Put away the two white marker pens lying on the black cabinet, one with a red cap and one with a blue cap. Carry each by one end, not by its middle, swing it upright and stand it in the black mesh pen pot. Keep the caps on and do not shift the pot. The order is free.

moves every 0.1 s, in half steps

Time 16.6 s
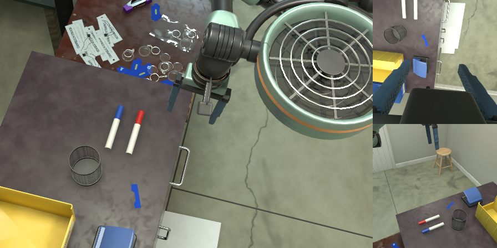C565 R529756370489599493597509477080e548727441

R500500500500500500462
R495518514497500500500
R485546534496500501500
R478566550490500500500
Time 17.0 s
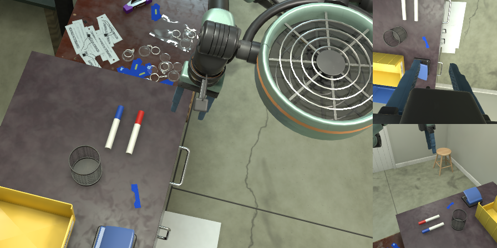C565 R526763375488599490597509477042e547730446

R474576558486498501500e516556591
R475580559483498501500e530556595
R475582559483498501500
R474582558483500501500
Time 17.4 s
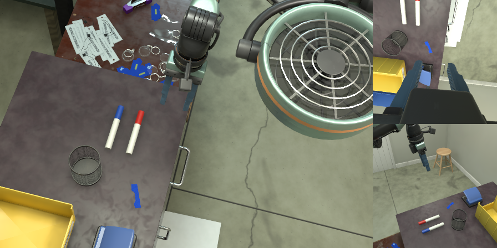C565 R521781388488597477597506477042e552744466

R474582558483500501500
R475584557482498503500
R474584555482498503500
R474584555484500502500
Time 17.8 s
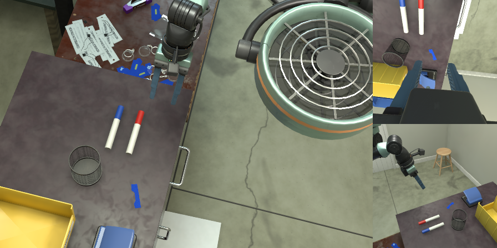C565 R515799401487592464597504477042e562764480

R474584552483500501500
R476586551483498501500
R476588551484498502500
R473588548484500502500
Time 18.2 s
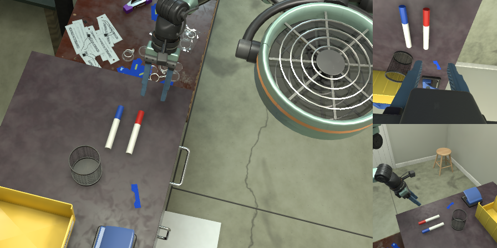C565 R509819412487587452597502477042e575782486

R475590544484500502500
R478590537486500501500
R480584530486500501500
R483574518488498501500
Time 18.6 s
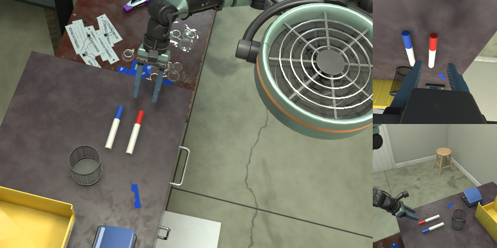C565 R504838419487580442597500477042e582795484

R489564506
R494544499498500501500
R497518500
hold
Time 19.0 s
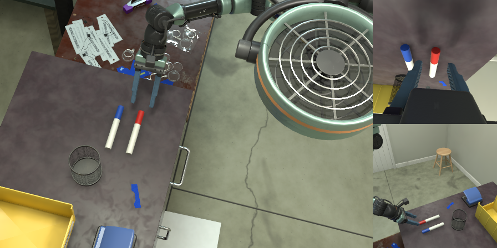C565 R503846420486579440598500478042e583800482

hold
R500502497
R498518487
R493532475
R494536472
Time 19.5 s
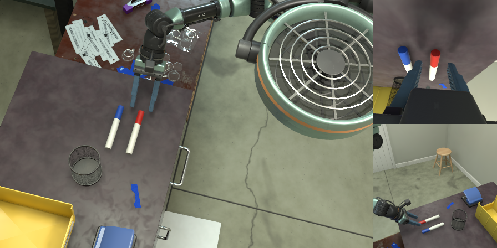C565 R503849417486579440598500478042e582801480

R495532476500500500492e493520480
R495526481
R496518485
R500510493
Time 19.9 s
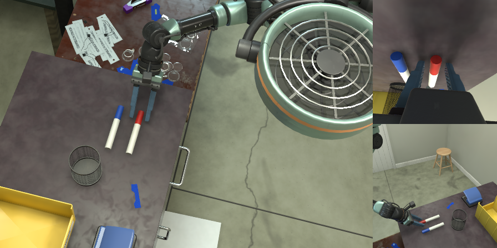C565 R502855412487579440598500478034e581805477

hold
hold
R500500500500500500478
hold
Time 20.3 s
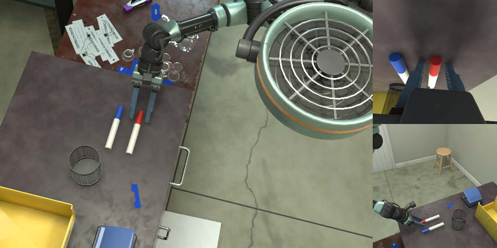C565 R502856412486579440598500478030e581805477

hold
hold
hold
R500498500500500500492
hold
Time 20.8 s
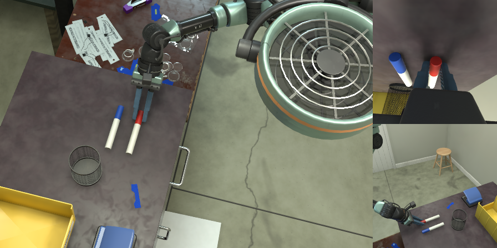C565 R502856412487579440598500478017e581805477

hold
hold
R499472498
R495442496504496502500
R492432493516486508500
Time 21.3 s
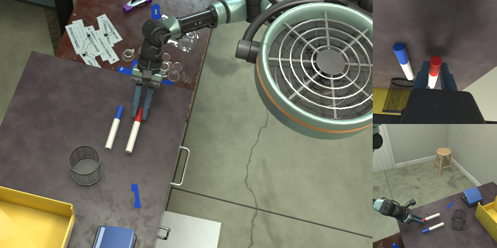C565 R501849412487580441598501479017e579802478

R492430489525476513500
R486430485532470519500
R482430483535468519500
R479432479537466519500
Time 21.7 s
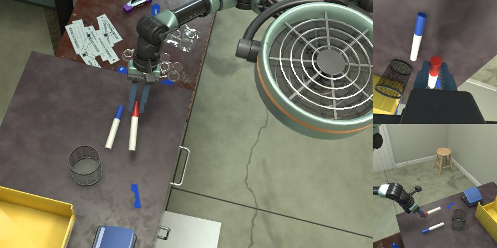C565 R498834409487590458599516502017e568787479

R475432477537466519500
R472436473536466521500
R467438470536466521500
R465442467537466519500
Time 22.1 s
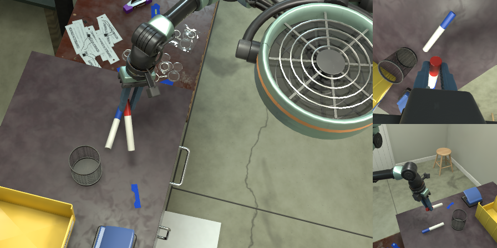C565 R492819403480596480591525534017e554770471

R461444465537466519500
R459448463536466521500
R458452461536466521500
R456456458537466522500
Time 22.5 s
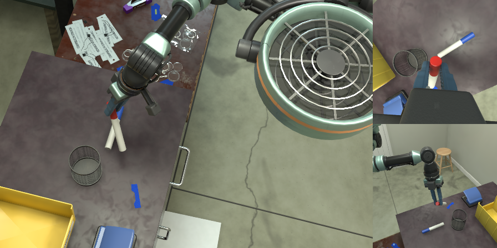C565 R483808394468595501574524563017e544756457

R452460456539466521500
R449464453537466519500
R448470452536466521500
R449482453534466522500
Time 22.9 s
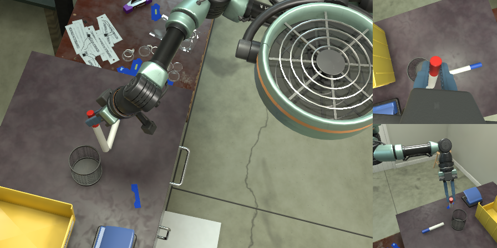C565 R472800384452586517551512585017e540748439

R449492453532470519500
R453502455522478513500
R461512462513488508500
R476512478505494504500
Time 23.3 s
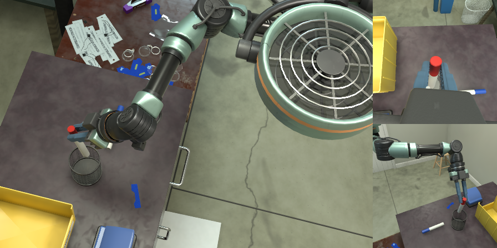C565 R462800375440577523536500593017e538748426

hold
hold
hold
hold
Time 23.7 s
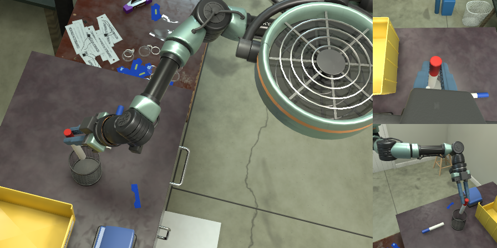C565 R461801374439576522534500594017e538748425

R502534499e496524501
R500568500
R500586500
R500586500
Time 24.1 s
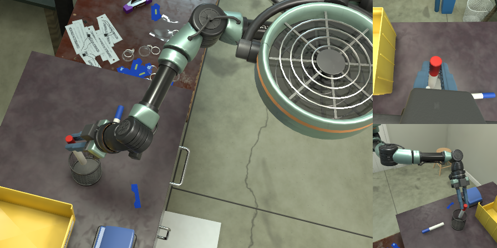C565 R461813374439576522535500594017e537755425

R502578499
R501562502
R500546500
R500532500
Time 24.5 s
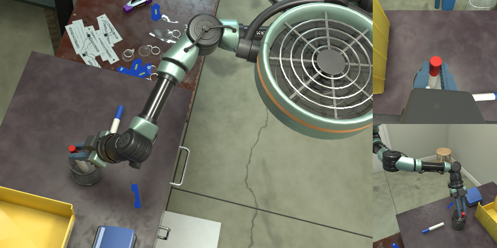C565 R461827374439576522535500594017e536762424

R502516499
hold
hold
hold
R500500500500500500515
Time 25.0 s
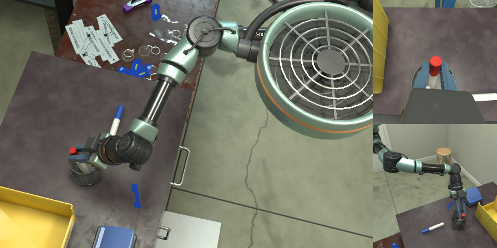C565 R461829374439576522534500594017e536763423

hold
hold
hold
hold
hold
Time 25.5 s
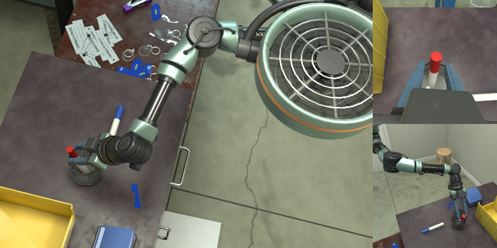C565 R461829374439576522534500594032e536763423

R520478500
R541458501498504497500
R545462516487512492500
R538480534475522487500
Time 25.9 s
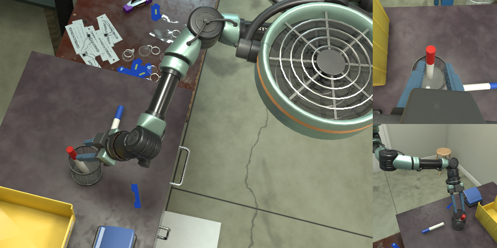C565 R468823375442579521538503592032e537759429

R532494546468528481500
R529502551464532479510
R527508552463534481500e516526574
R526510553463534481500
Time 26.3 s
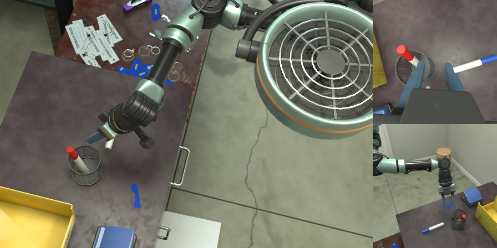C565 R475822386458590510560519578032e539761444

R524514555463534478500
R521516554463534478500
R520518553464534479500
R520518553463532481500
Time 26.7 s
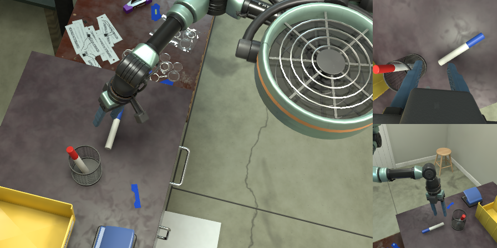C565 R480826398473596493581526552042e546768459

R520520553463532481500
R520522553464534479500
R519524551464534479500
R516526551463532481500
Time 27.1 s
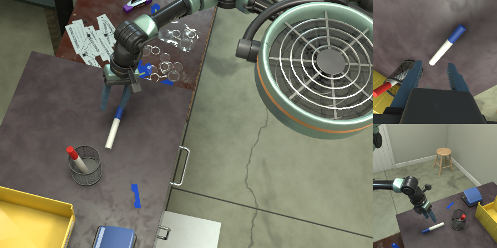C565 R484830409483594471595524522042e556778471

R516530551463532481500
R516532548464532479500
R514536542464532479500
R512540536465532481500
